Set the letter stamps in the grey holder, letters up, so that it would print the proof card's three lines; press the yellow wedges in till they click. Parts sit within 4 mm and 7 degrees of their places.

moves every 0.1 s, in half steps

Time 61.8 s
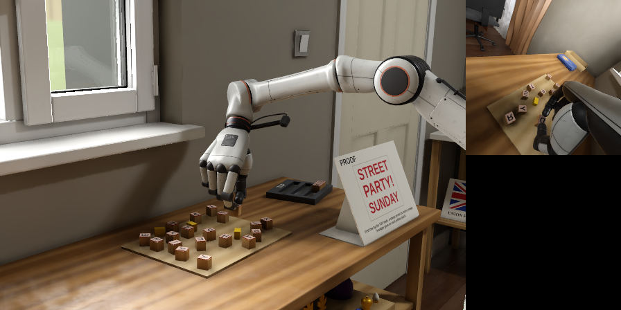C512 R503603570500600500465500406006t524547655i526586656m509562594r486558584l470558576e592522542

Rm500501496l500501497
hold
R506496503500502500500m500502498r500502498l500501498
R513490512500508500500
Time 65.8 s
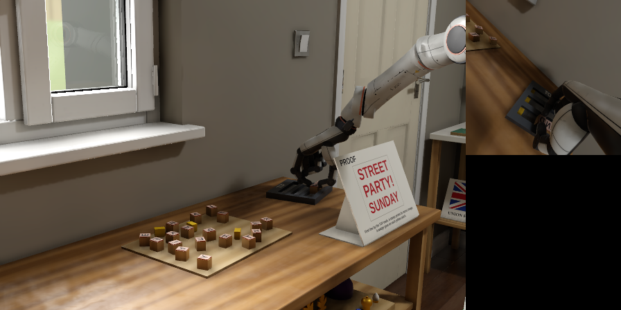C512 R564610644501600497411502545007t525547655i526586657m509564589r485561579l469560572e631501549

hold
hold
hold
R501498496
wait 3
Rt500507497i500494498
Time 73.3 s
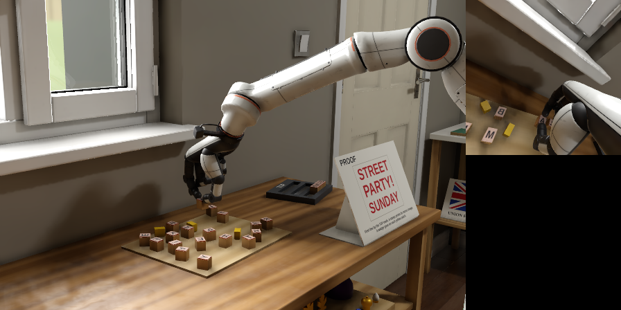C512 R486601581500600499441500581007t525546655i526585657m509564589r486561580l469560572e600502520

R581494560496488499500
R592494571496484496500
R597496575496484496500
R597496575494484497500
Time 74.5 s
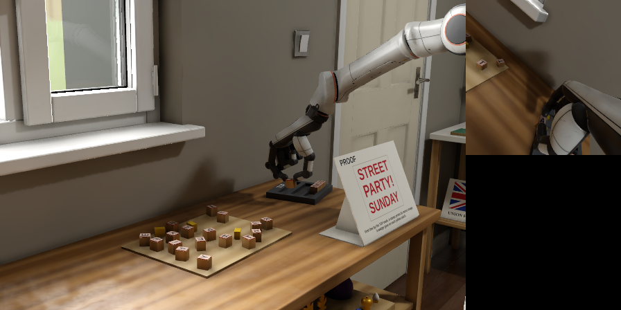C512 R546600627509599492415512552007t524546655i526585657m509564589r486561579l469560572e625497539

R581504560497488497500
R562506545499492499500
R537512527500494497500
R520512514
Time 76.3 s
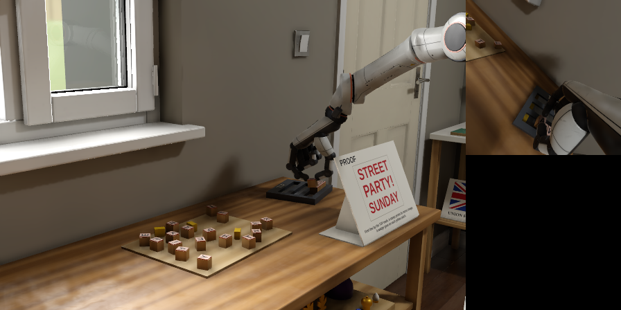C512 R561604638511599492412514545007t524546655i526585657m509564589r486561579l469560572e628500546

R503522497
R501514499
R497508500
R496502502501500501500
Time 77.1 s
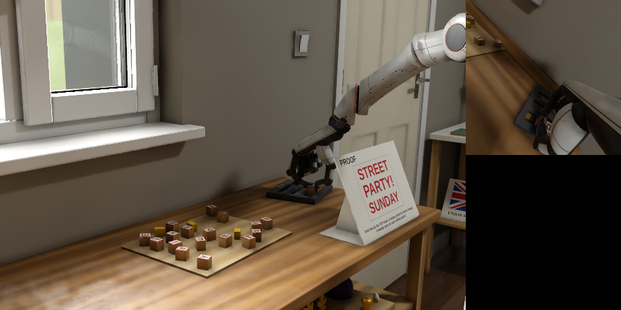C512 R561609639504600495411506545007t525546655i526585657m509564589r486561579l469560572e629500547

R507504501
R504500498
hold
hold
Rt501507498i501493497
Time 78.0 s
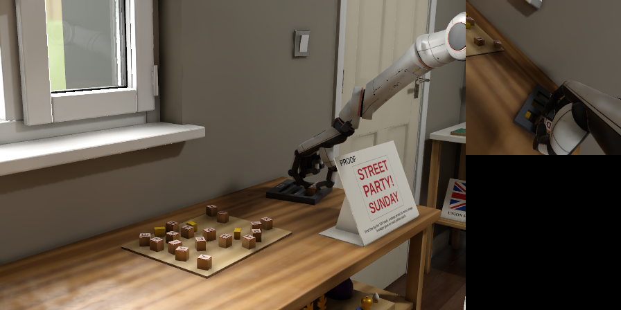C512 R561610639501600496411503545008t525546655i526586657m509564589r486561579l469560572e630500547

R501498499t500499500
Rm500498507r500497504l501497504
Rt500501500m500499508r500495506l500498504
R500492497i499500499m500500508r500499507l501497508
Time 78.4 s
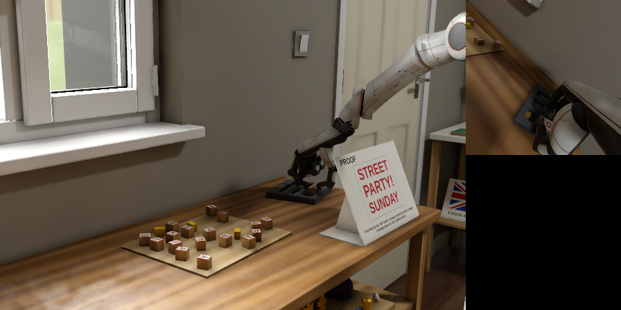C512 R562610639501600496411503545010t525544655i526588657m509562595r486558583l469557575e630500547

R500480497501498501500m499500508r500499505l501499505
R493470485501494501500m499499507l501500502
R481466462500490500500r500500503l501500502
R466472437501486499500t500498500i500502500m500500503r500500503l500500502
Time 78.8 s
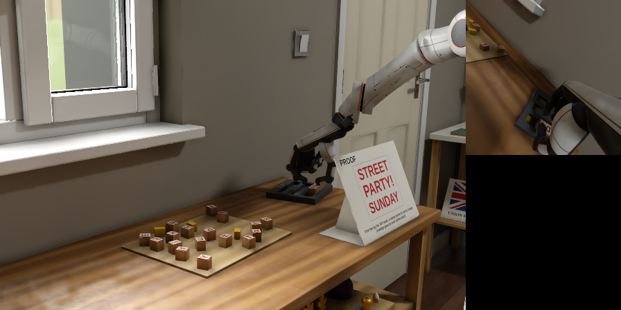C512 R559605636500600496409502542009t525545655i525589657m509561604r486557589l470556580e631497544

R453480416501480499500r500500503
R445488404500476500500r500500503l500500503
R447494402500476500500r500500503
R447498402501474501500
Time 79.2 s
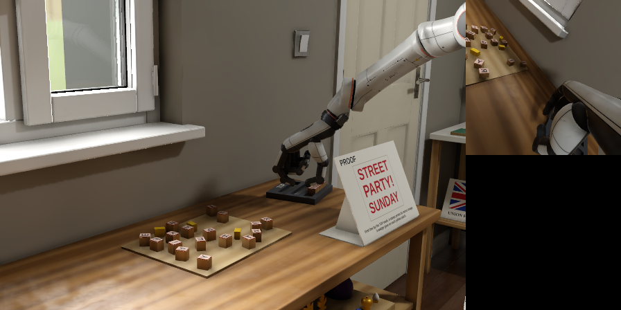C512 R548602617502600498404502526012t524543655i525591657m509562605r486557593l469556584e630493535

R444498400500472503500l501499501
R444498402499472501500
R447498405499472501500
R444498402499472501500
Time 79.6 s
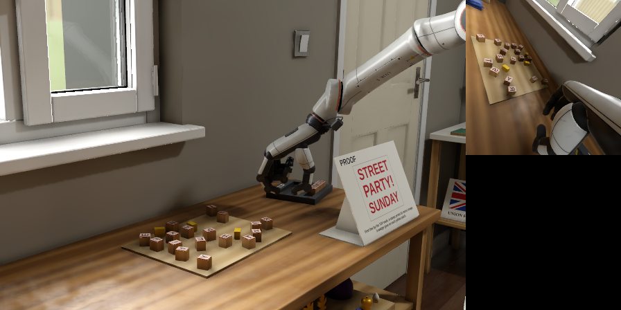C512 R537602598501600500400501508012t524543655i525591657m509562605r486557594l470555585e627491528

R445498401499474501500
R445500401499474501500
R444502402497476503500
R450506414497480503500
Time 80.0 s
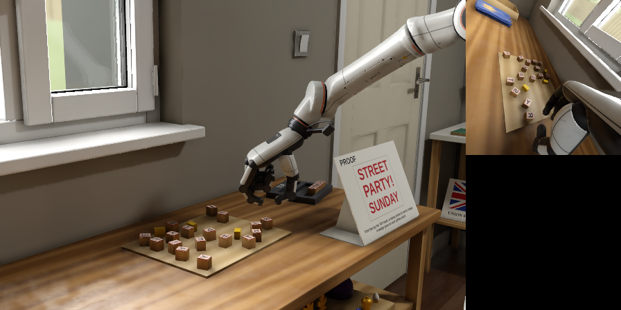C512 R523602574501600501401501486012t524543655i525591657m509562605r486557594l470555585e623491523

R461512430499484501500
R475516451499488501500
R488516475
R497512492
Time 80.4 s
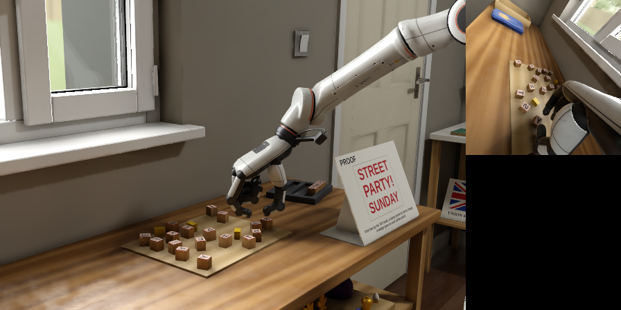C512 R516606563501600501403501477012t525543655i525591657m509562605r486557594l470555585e620491522

hold
hold
hold
hold
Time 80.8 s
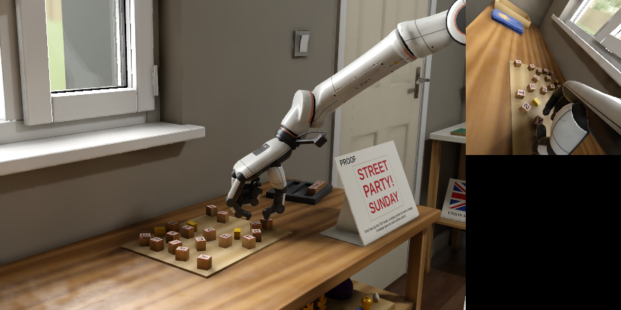C512 R516607562500600500403500477012t525543655i525591657m509562605r486557594l470555585e620492522

hold
hold
R501500501
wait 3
R500506497
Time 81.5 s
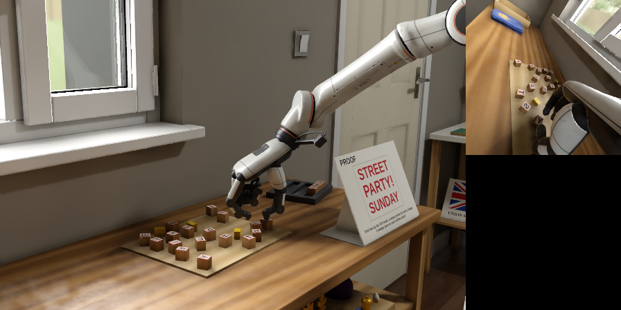C512 R516607563500600500403500477012t525543655i525591657m509562605r486557594l470555585e620492522

R500514494499500501500
R500518494
R501512499
hold
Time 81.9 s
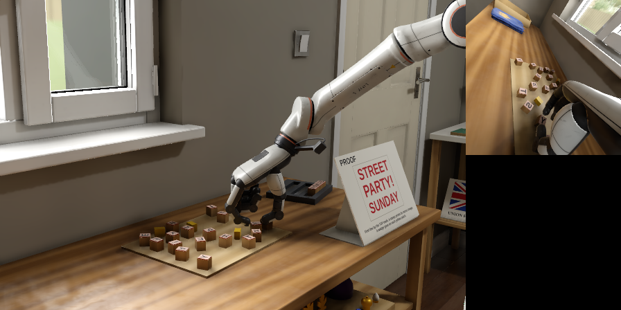C512 R516611562500600499403500477012t525543655i525591657m509562605r486557594l470555585e618493523

R503500500
hold
Rt500503500i500497500
Rt500505500i500495500
Ri501495500
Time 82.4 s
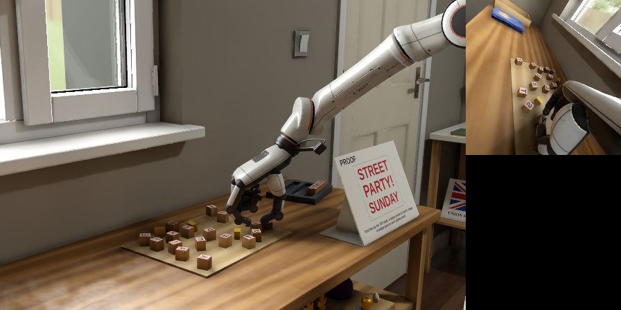C512 R516611562500600499403500477009t525545655i525589657m509562605r486557594l470555585e618493523

Rt500503500i501494500
Rt500502500i501494500
Rt500502498i500496498m500500499r500500499l500500499
Rt501507495i501493495m500500496r500500496l500500496
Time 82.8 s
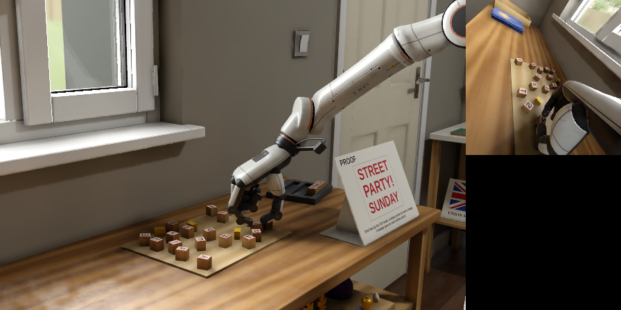C512 R516611562500600499403500477006t524546656i526585658m509562605r486557594l470555585e618493523

Rt502511493i502490493m500500495l501501496
R500496500t501512495m500500495r500500496l501501496
R500488500t501513495i502488495m500500495r500500496l501501496
R503478500m500500496r499500496
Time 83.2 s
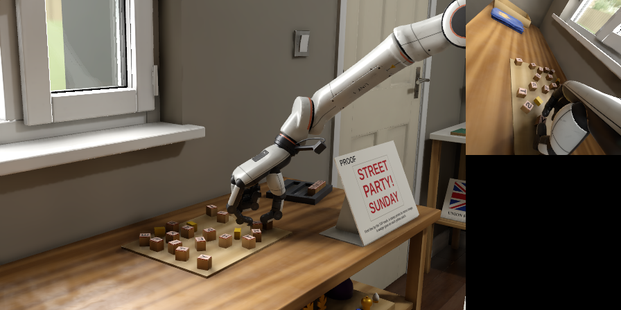C512 R516610562500600499403500477006t525546655i526585656m509562598r486557588l470556579e618493523

R503462500m500500496r499501496l500501497
R503456500m500500496r500501496l500501497
R501470499m500500496r500501496l500501497
Rm500500496r500501496l500501497
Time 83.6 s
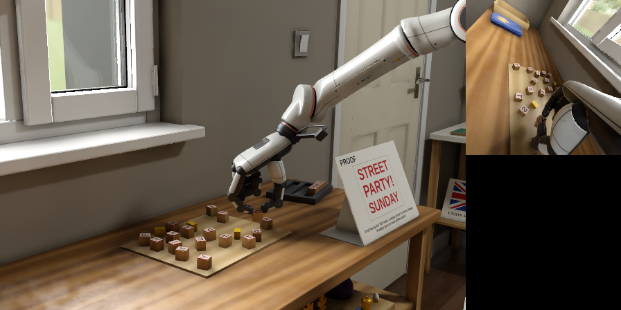C512 R516603562500600500403499477006t525546655i526585657m509562593r486558583l470558575e621491521

hold
Rm500501497r499502498l500501498
R503498503
R509492511500502500500
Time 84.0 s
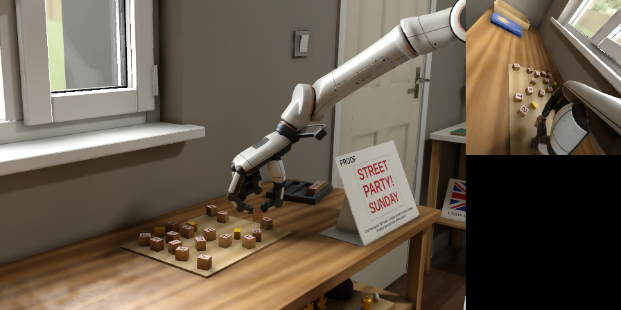C512 R516603562500600499403500477007t525546655i526585657m509563589r486560580l469559573e621491521

R516486524500506500500m500501500r500502499
R525486543501510499500
R537490563500516497500
R549494582500522494500
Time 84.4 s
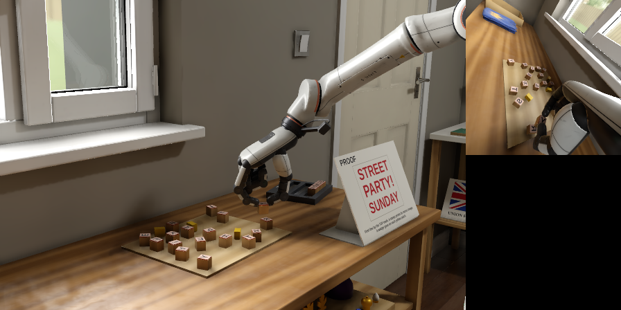C512 R521601571501600500401501485007t525546655i526585657m509564589r486561580l469559572e623490522

R556494595500526494500
R558496599500528494500
R558498596501530493500
R559500600501530493500
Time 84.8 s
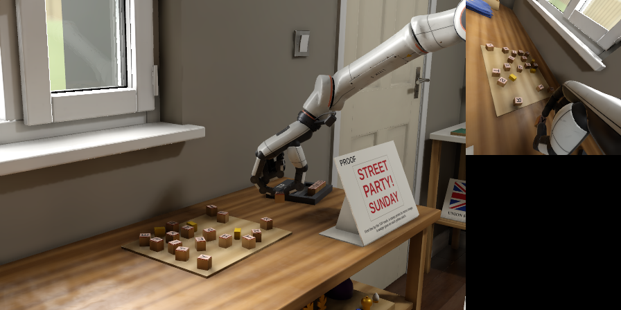C512 R534600592505600498400505506007t525546655i526585657m509564589r486561580l469559572e626491527

R558498599500530492500
R558498596500530492500
R559498597501530493500
R558500599501528493500
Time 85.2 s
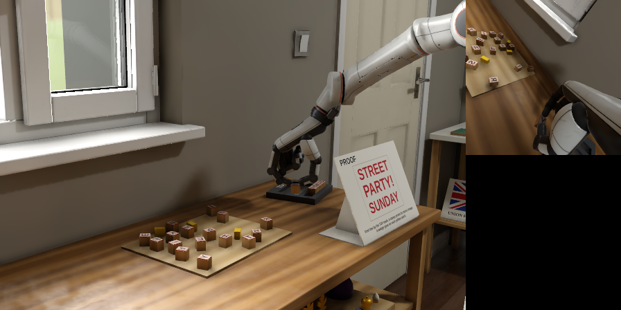C512 R547600614509599494405510528007t525546655i526585657m509564589r486561580l469559572e628493534

R556502595501526493500
R549506582500520494500
R537508563501516496500
R522510538503510497500
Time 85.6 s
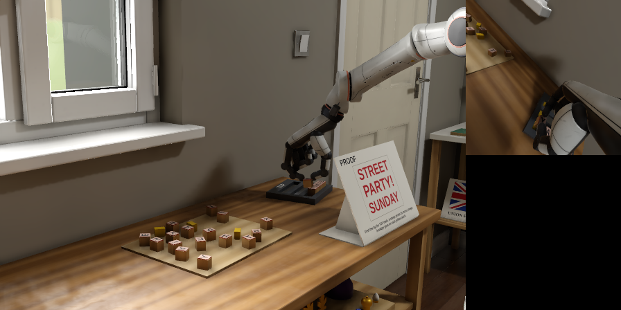C512 R556601630511599491410514542007t525546655i526585657m509564589r486561580l469559572e628498543

R512510517
R504506504
hold
hold
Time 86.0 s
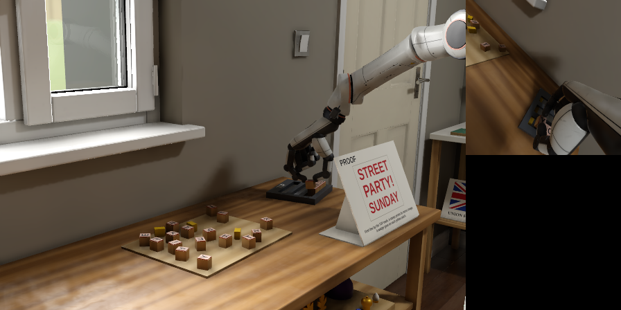C512 R559603634512599492412514545007t525546655i526585657m509564589r486561580l469559572e628499544

R500498497
hold
hold
R500498497
hold
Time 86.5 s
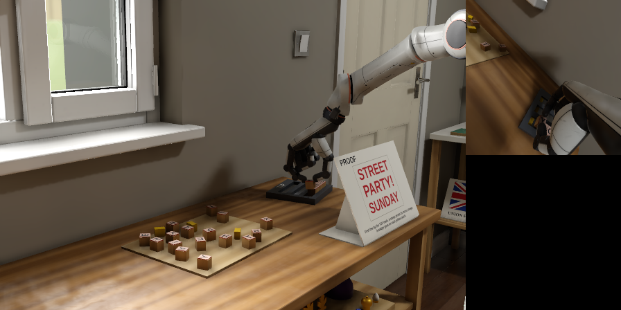C512 R559603634512599492412514545007t525546655i526585657m509564589r486561580l469559572e628499544

hold
hold
R503508497499502501500
R504516496
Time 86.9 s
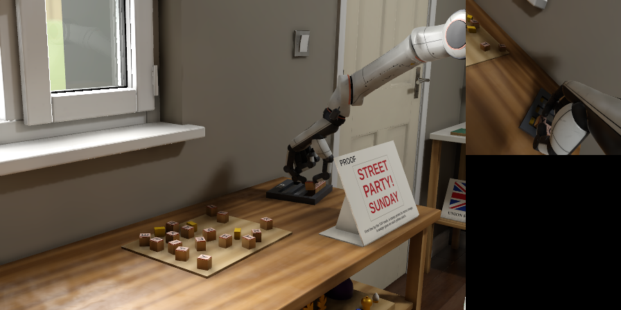C512 R559605634511599491412514545007t525546655i526585657m509564589r486561580l469559572e628499544

R503518497497502500500
R501512499
R499508501
R496504502501500501500
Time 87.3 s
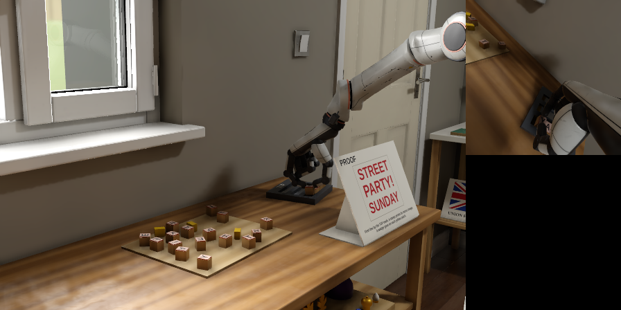C512 R558608634511599490412515546007t525546655i526585657m509564589r486561580l469559572e627500546

R499502499504500507500
R506502497509500514500
R510504498509500517500
R511508500505500513500
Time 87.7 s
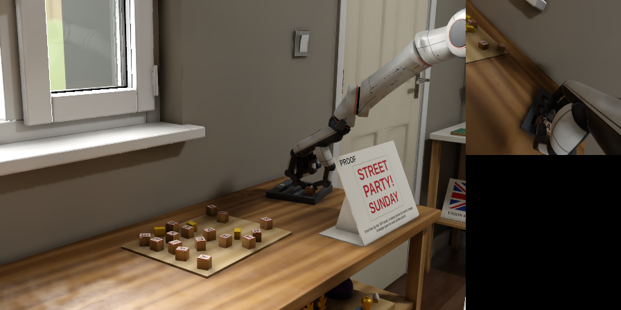C512 R559609634502600495411504546007t525546655i526585657m509564589r486561580l469559572e629498544

R508506500504500507500
hold
hold
Rt501510496i501491496
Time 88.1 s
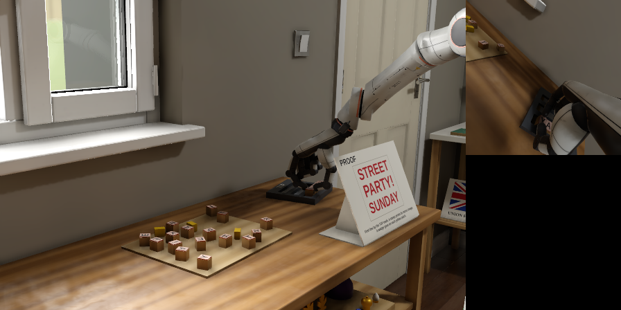C512 R559610635500600497411502546007t525546655i526585657m509564589r486561580l469559572e630497543

Rt500503499i500497499
Rt500499500i500501500
Rt500498500
R501498499t500497500i500502500
